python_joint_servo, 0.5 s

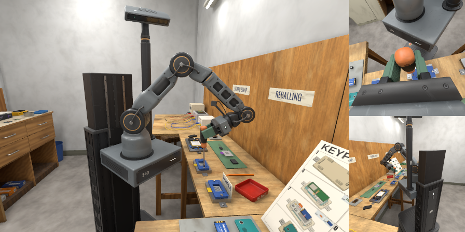R joints -37 34 98 -3 109 -3, 316 184 199, -68 -57 -47, -65 76 2, 32. Torso joints 486. Base. Camera 678 -438 434, -64 73 -22, 75 66 1
arm.servo_j([-0.649, 0.601, 1.707, -0.045, 1.910, -0.055])
arm.gripper.move(0.032)
torso.move(0.486)
base.move(0.000, 0.000, 0.000)

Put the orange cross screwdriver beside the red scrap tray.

arm.servo_j([-0.794, 0.541, 1.745, -0.226, 1.905, -0.197])
arm.gripper.move(0.024)
base.move(0.000, 0.000, -0.001)
